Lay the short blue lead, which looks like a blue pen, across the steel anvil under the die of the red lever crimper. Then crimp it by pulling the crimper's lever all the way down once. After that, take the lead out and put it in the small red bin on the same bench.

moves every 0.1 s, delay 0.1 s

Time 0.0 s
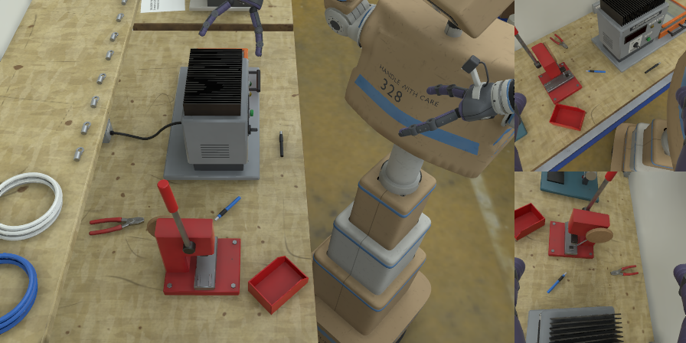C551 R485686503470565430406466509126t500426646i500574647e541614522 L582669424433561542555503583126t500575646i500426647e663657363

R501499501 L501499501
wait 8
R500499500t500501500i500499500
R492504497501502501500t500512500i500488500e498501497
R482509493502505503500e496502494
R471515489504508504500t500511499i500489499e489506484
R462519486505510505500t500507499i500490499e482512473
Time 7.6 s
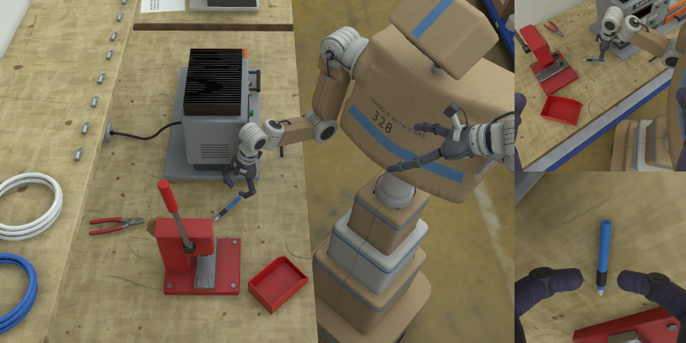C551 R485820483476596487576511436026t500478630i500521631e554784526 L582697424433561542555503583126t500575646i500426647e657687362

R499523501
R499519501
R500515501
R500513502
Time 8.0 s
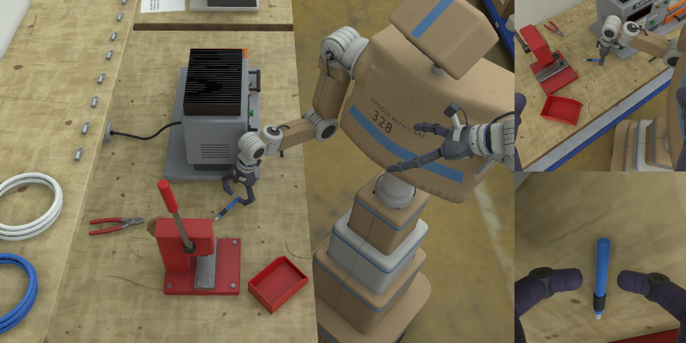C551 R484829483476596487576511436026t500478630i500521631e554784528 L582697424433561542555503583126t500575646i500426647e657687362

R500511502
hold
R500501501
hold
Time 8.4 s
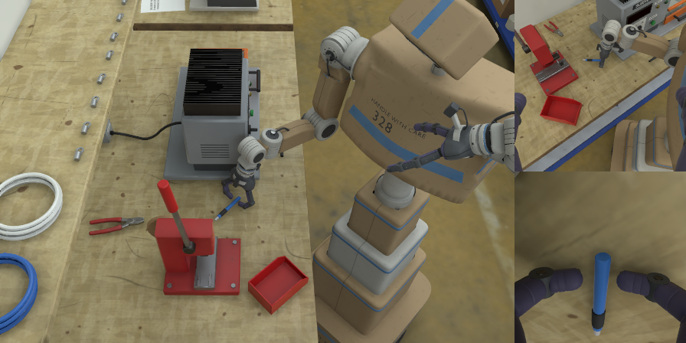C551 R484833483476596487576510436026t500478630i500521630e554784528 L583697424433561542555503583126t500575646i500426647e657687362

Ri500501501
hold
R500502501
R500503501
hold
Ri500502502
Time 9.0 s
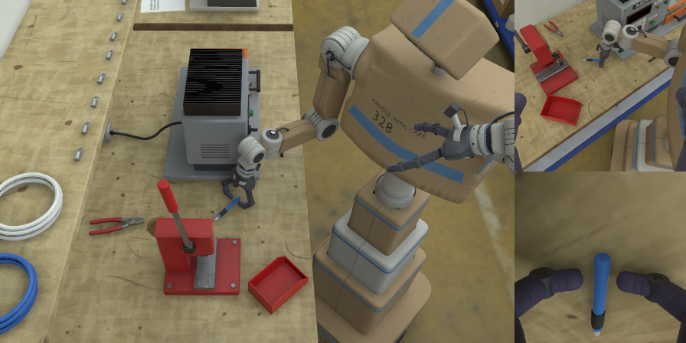C551 R484833483476596487576510436025t500478630i500520629e554784528 L583697424433561542555503583126t500575646i500426647e657687362

Ri500502503
Ri500503503
Rt500505500i500498503
Ri500497502
hold
Rt500503500i500496501
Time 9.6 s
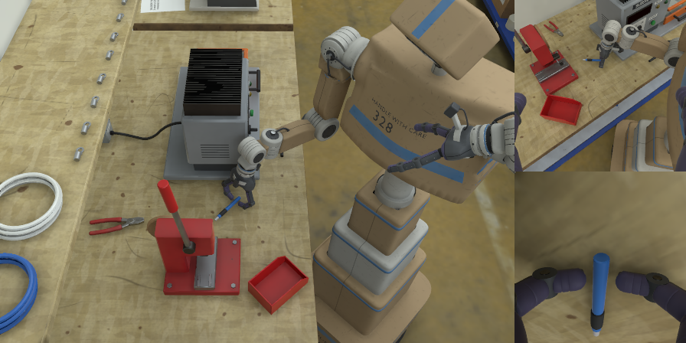C551 R484833483476596487576510436019t500483630i500519629e555784528 L583697424433561542555503583126t500575646i500426647e657687362

hold
Rt500503500i500497501
Rt500503500i500497502
Rt500503500i500497502
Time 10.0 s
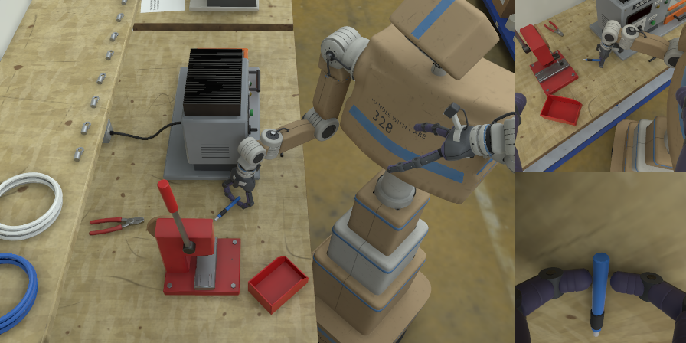C551 R484833483476596487576510436012t500486630i500514629e554784528 L583697424433561542555503583126t500575646i500426647e657687362

Rt500503500i500497502
Rt500499500i500501502
Rt500506496i500491496
Rt500513490i500481488
Rt500518486i500474481
Rt500516488i500475482
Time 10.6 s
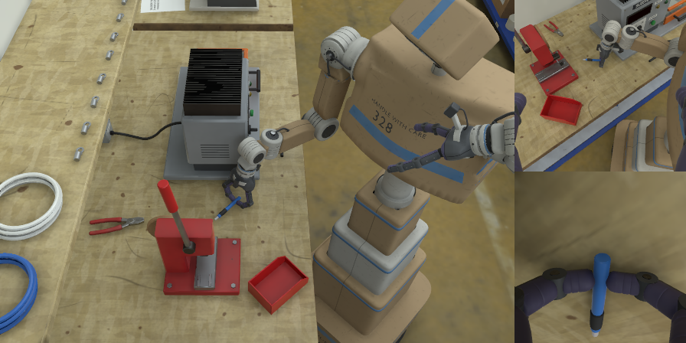C551 R484834483476596487576510436007t500489628i500512628e554784528 L583697424433561542555503583126t500575646i500426647e657687362

R501499502t500516489i500474482
R501493502t500516490
R502486500500501500500
R503480497499502500500t500514491i500478485
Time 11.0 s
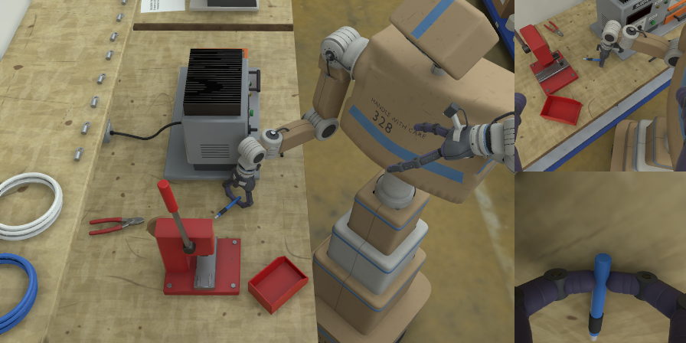C551 R484832483476596487576510435006t500489628i500512629e554784528 L582697424433561542555503583126t500575646i500426647e657687362

R505478495498505499500t500510494i500483489
R508477489495512499500t500507497i500488493
R511476483493519498500
R514474477491525498500t500508496i500486492
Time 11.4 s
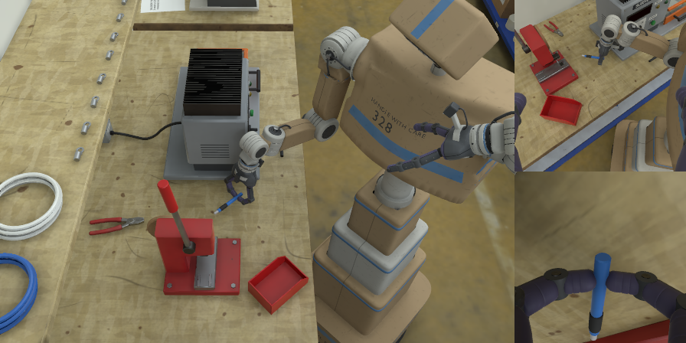C551 R486823480475596485567506426006t500489629i500512629e554784528 L582697424433561542555503583126t500575646i500426647e657687362

R515472472489528498500t500510494i500484490
R515471468487531498500t500512492i500481487
R514472466487531498500t500514491i500479485
R511474464487531498500t500515490i500476482
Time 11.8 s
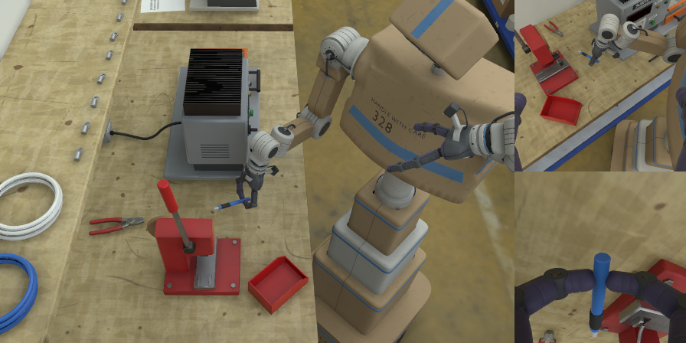C551 R492812467470594482531492405006t500489629i500511629e545782529 L582697424433561542555503583126t500575646i500426647e657687362

R509476463486531499500t500517488i500474479
R507477461486532499500
R504479460486532499500t500518488i500473479
R501479457487532499500
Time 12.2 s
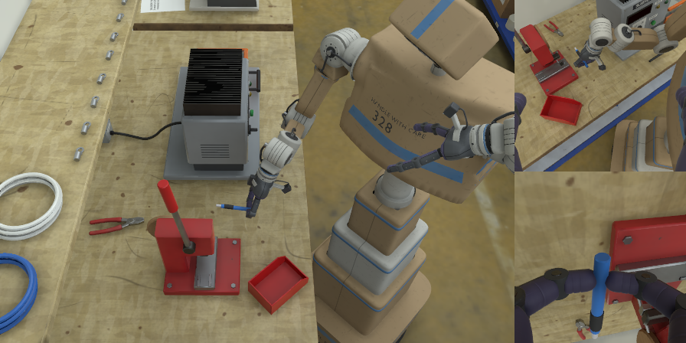C551 R495803452462590481487474404006t500489629i500512629e531777521 L582697424433561542555503583126t500575646i500426647e657687362

R498479455488532499500
R495478455490532498500
R493476455491533498500
R490474458493532499500
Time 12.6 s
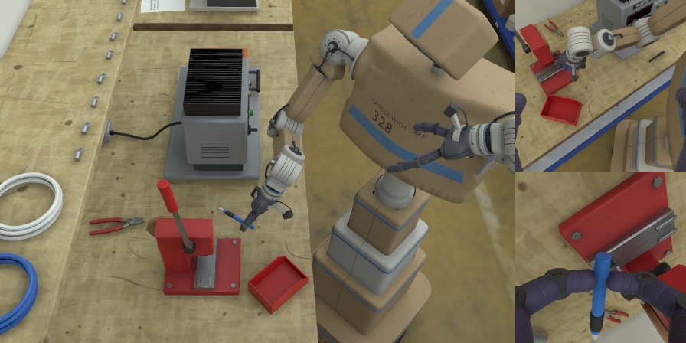C551 R493795433455588487445461426005t500490629i500512630e523766501 L582697424433561542555503583126t500575646i500426647e657687362

R486472461495532499500
R484472466497528500500i500472477
R484474472497523500500
R486479481498517501500
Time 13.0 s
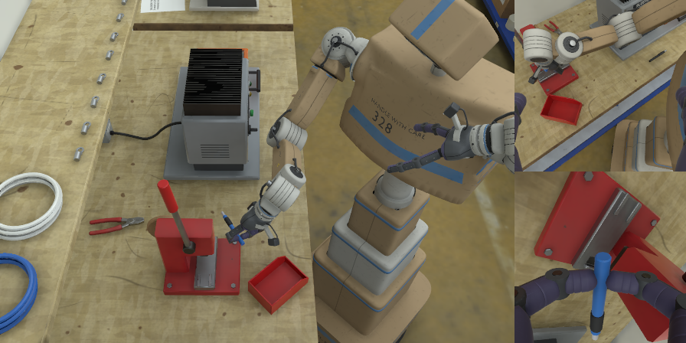C551 R487785417453588503419458458005t500490629i500512629e525747478 L583697424433561542555503583126t500575646i500426647e657687362

R490485488498512501500
R495492495
hold
Rt500516490i500474479
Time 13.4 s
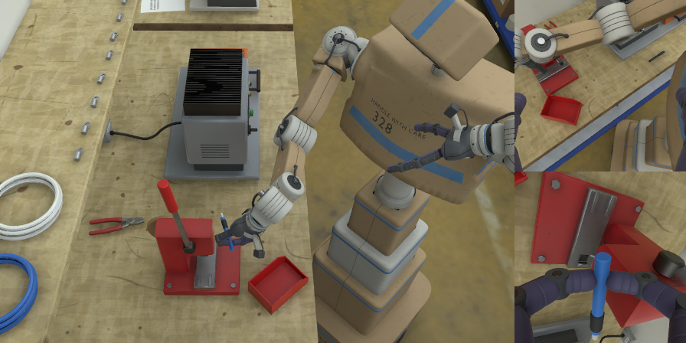C551 R483780412453588508414457471005t500490629i500512629e528739472 L583697424433561542555503583126t500575646i500426647e657687362

R500499502500500500500t500512493i500478484
Rt500509495i500482488
Rt500507496i500485490
hold
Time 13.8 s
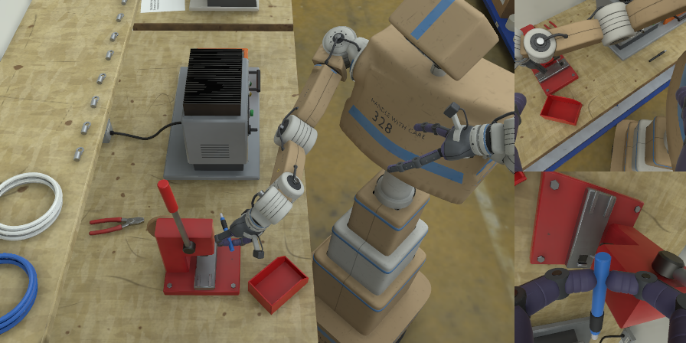C551 R483780412453588508414457471006t500489630i500512630e528739472 L583697424433561542555503583126t500575646i500426647e657687362

Rt500507496
R500499504
R501499505
hold
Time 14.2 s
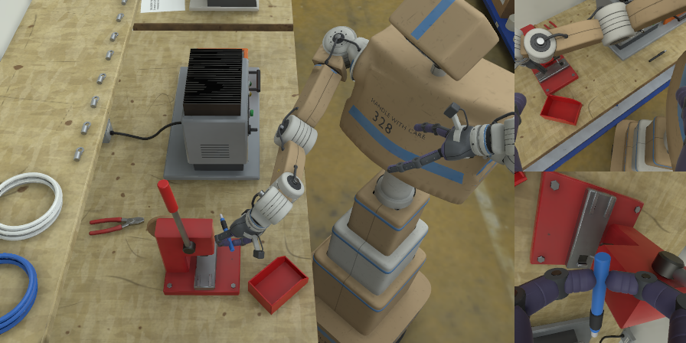C551 R483780412453588508414457471006t500489630i500511630e528740472 L583697424433561542555503583126t500575646i500426647e657687362

R500498503
hold
hold
R500500502 L500500502
R500504502e502503498 L500504502e498508499
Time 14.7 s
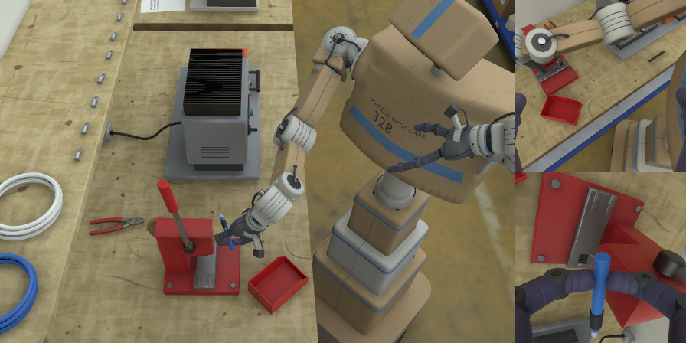C551 R483780413453588508414457471006t500489630i500511630e528740473 L583697424433561542555503583126t500575646i500426647e657687362

R501510503e501511498 L500511502e497515499
R501517503e501518498 L500518502e497522499
R500523502e501521498 L500523502e498525499
R500528502e502523499 L500528502e499528498
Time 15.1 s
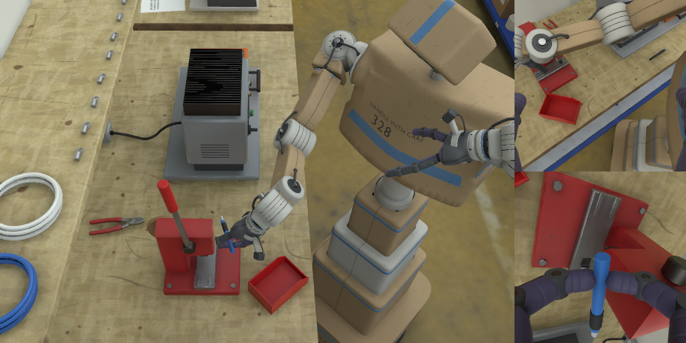C551 R483786413453588508414457471006t500489630i500511630e528747472 L583703424433561542555503583126t500575646i500426647e656695362

R500525502e502522499 L500525502e499527498
R501521502e501521499 L500521502e498524499
R501519503e500520499 L500520502e498523499
R500519503e500519499 L500519503e498522499
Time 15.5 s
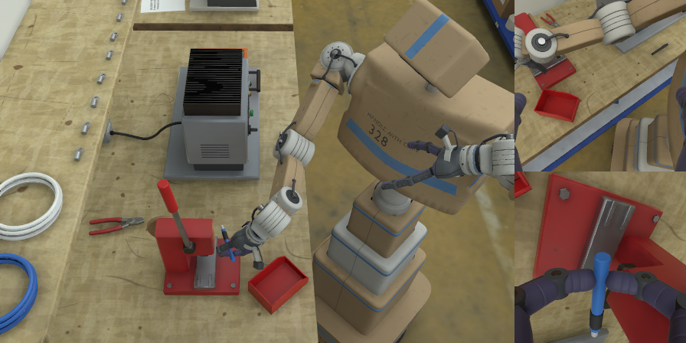C551 R483797413453588508414457471006t500489630i500511630e528757473 L582713424433560542555503583126t500575646i500426647e656705361

R500517502e500518498 L500517502e498521499
R500519502e501519498 L500519502e498522499
R500518502e500519498 L500519502e498522499
R500518502e500520498 L501519502e498522499
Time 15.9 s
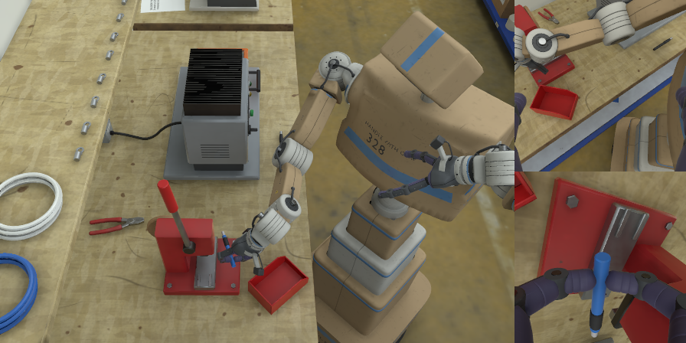C551 R483805413453588508414457471006t500489630i500511630e527765473 L582722424433561542555503583126t500575646i500426647e655713361

R500520502e500521498 L501520502e499523499
R500520502e500521499 L500520502e498523499
R501518502t500507497i500485489e499521499 L500519502e498522499
R501512502e498518498 L500513502e497518500
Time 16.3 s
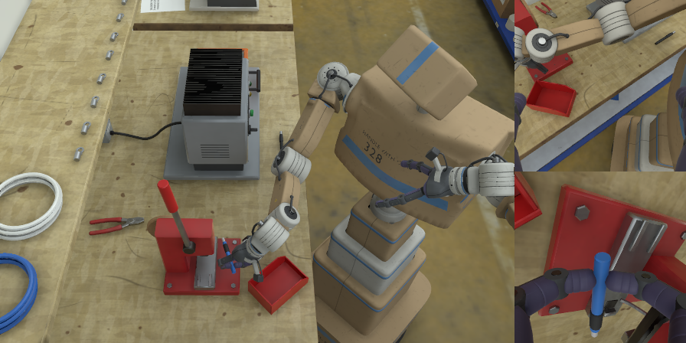C551 R483814413453588508414457471006t500489630i500511630e526775473 L582731424433561542555503583126t500575646i500426647e655722361

R501507503e499511498 L501507503
R500500502
R500498502
hold
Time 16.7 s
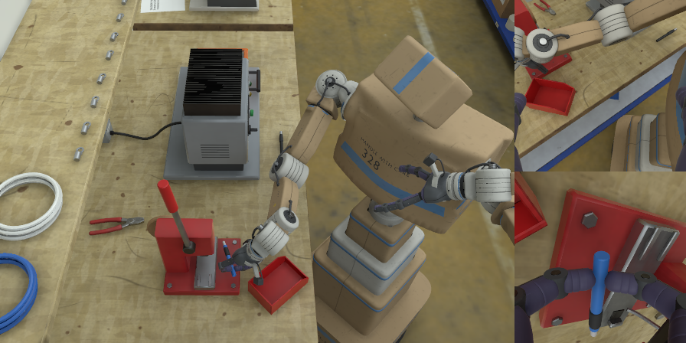C551 R483816413453588508414457471006t500488631i500511629e526778473 L583733424433560542555504583126t500575646i500426647e654724361

hold
R499499502
R492499503
R484500504500499500500
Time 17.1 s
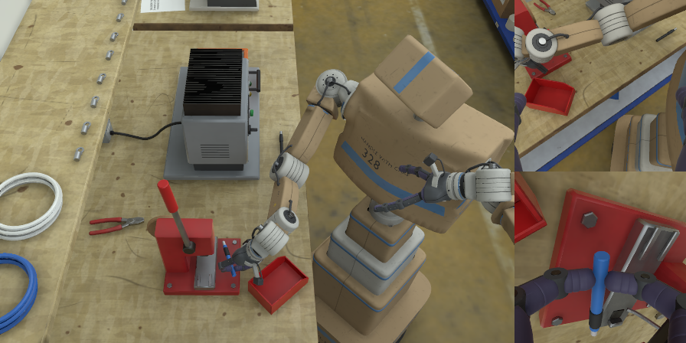C551 R483817413453588508414457471006t500488631i500511629e526777473 L583734424433561542555503583126t500575646i500426647e654725361

R478500505
R477500505500499500500
R483502504500499500500t500509495i500484489
R489504503
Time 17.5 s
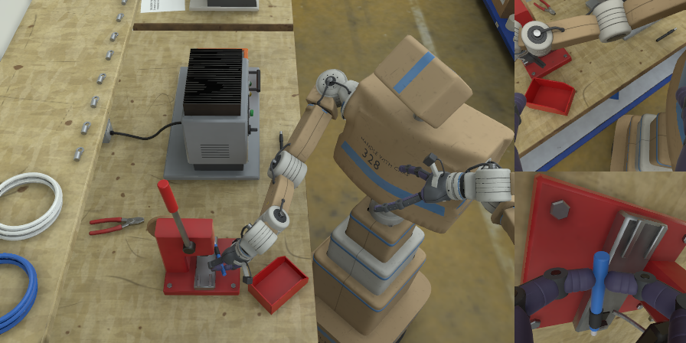C551 R474818414454588508414458470006t500488631i500511629e524775472 L583734424433561542555503583126t500575646i500426647e654725361

R492504502t500508496i500486490
R494504502
R496505502
R497505501
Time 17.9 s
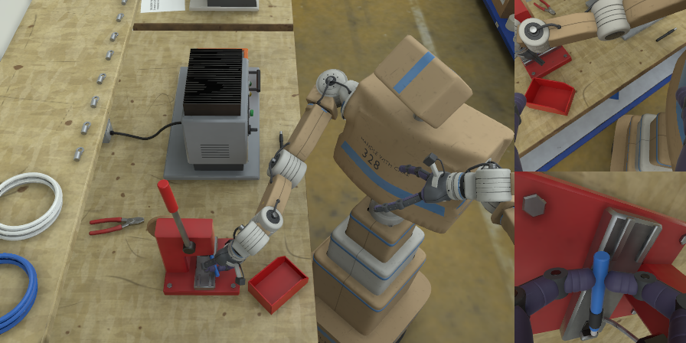C551 R471820414454588508415458470006t500488631i500511629e524774472 L583734424433561542555503583126t500575646i500426647e654725361

R499503501
hold
hold
hold
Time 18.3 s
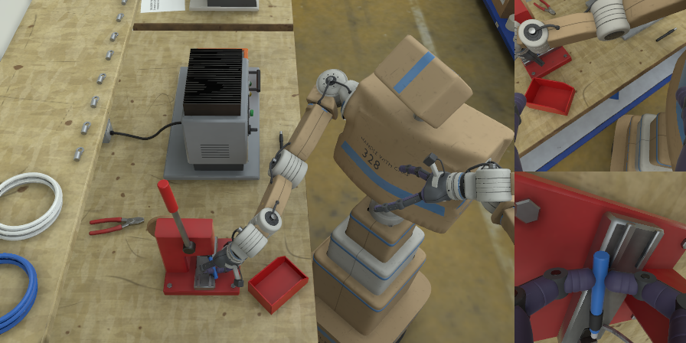C551 R470821413453588508415458469006t500488631i500511629e524773471 L583734424433561542555503583126t500575646i500426647e654725361

R499500504
R498500504
Rt500509495i500484489
Rt500511494i500482487
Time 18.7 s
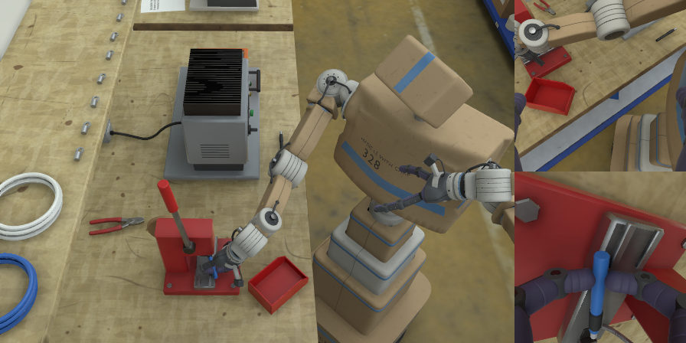C551 R470821414453588508415458469006t500488630i500511629e524773471 L583734424433561542555503583126t500575646i500426647e654725361

Rt500513492i500479484
Rt500515491i500477482
Rt500512493i500481486
Rt500504498i500493496
Rt500499500i500501500
Rt500496500i500503500
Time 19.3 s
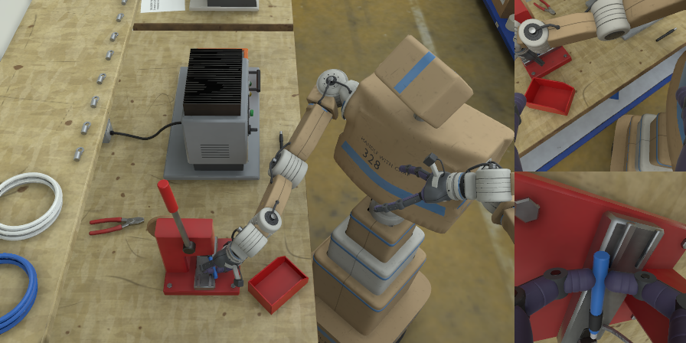C551 R470821414454588508415458469006t500488630i500511629e524773471 L583734424433561542555503583126t500575646i500426647e654725361

Rt500494501i500505500
Rt500490501i500509501
Rt500490501i500507501
hold
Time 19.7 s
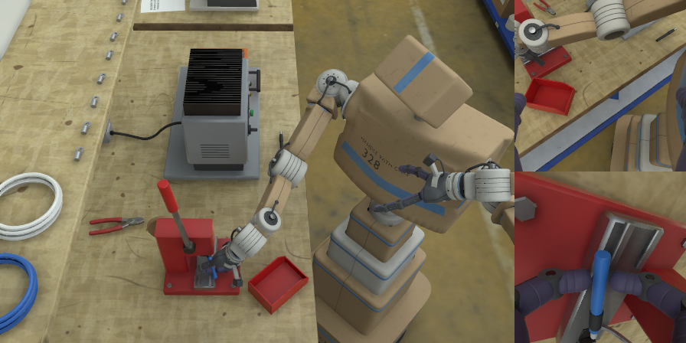C551 R469822414454588508415458469020t500481630i500517630e524773472 L583734424433561542555503583126t500575646i500426647e654725361

Rt500499500
Rt500502500
hold
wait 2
R504491503t500490500i500510501
